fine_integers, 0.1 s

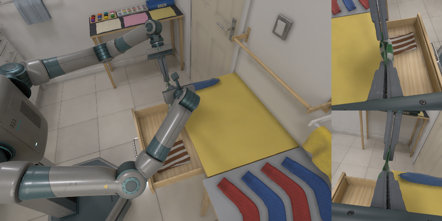R 744 49 1015, 1 85 -53, 100 0 0, 3. L 744 128 1009, 0 -62 -79, -100 0 -1, 3. Base. Camera 582 -583 1641, 12 63 -77, 95 -29 -9
74430,4920,101528,-16126,-16080,-8951,270,74395,12806,100884,18333,-18466,6401,288,0,0,0

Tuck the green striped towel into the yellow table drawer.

71646,4976,100728,-16172,-16198,-8962,92,71600,12840,100087,18440,-18682,6432,175,18,0,0
